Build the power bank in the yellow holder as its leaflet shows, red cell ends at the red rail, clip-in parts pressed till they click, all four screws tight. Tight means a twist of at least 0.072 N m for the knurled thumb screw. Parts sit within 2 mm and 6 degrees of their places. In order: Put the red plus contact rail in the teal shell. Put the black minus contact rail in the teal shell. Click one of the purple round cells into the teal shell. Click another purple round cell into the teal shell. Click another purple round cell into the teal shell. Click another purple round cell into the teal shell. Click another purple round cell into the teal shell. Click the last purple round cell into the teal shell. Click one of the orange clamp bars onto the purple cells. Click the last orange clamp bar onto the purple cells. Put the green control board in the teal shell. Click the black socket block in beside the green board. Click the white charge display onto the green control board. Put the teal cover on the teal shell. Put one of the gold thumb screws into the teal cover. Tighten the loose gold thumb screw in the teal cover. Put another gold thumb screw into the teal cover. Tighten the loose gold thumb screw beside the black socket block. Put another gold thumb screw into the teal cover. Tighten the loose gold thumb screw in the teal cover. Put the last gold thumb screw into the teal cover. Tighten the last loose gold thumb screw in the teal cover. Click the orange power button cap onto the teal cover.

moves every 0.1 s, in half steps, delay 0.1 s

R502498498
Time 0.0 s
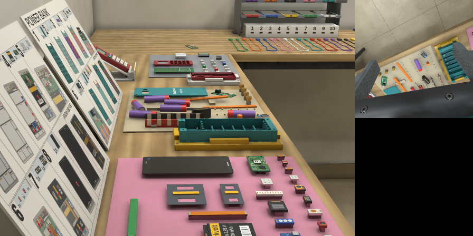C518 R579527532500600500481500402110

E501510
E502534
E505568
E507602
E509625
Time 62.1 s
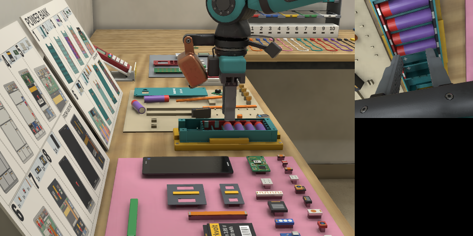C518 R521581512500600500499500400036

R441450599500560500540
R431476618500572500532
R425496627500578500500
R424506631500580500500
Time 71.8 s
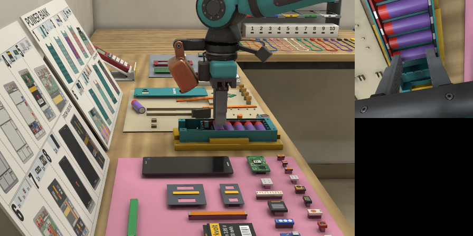C518 R517587509500600500505500400036

R502522498
R502524498
hold
hold
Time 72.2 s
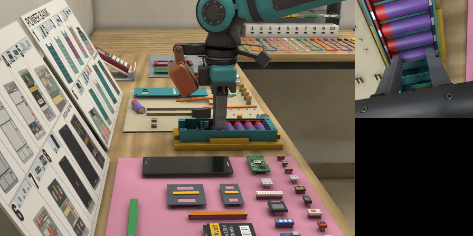C518 R517589509500600500505500400036

hold
R502496498500502500500
R500480500
R496448506500510500500
R489418514500522500500
R477408527500546500500
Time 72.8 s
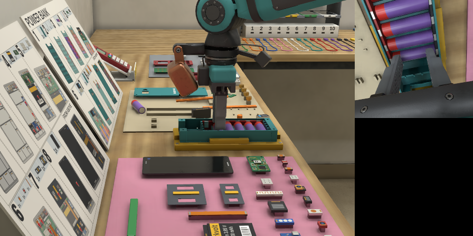C518 R517586509500600500503500400036

R462418544500572500540
R449446558500594500540
R441474567500608500536
R437494571500614500500
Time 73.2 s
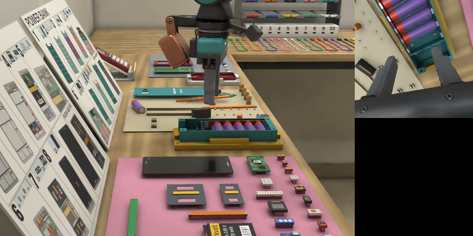C518 R510574517500600500460500408078

R436504572500616500500
R433506573502618499500
R434508574502620499500
R434508573503620500500
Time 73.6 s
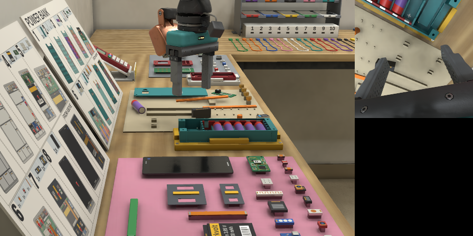C518 R501575527500600499418500442078

R434510572502620501500
R435508573502618501500
R435508574500618500500
R433508574500618500500
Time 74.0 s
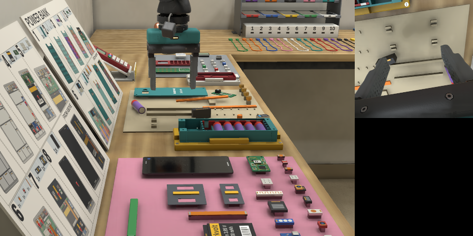C518 R491577539500600500400500502078

R435510575500620500500
R434514573500618500500
R437520571500616500500
R443530563500604500500
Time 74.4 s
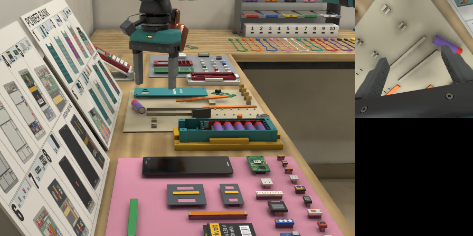C518 R480579550500600500420500560078

R450538555501590502500
R462538541502568501500
R476532529502548501500
R487520516500528500500
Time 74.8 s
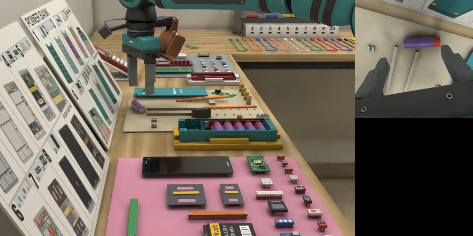C518 R472586559500600500458500591078

hold
hold
hold
hold
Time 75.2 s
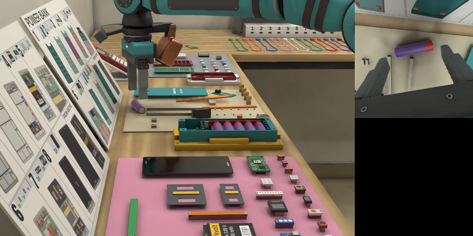C518 R471587560500600500464500593078

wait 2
R503502499
R503508499
R503518497
R503526497
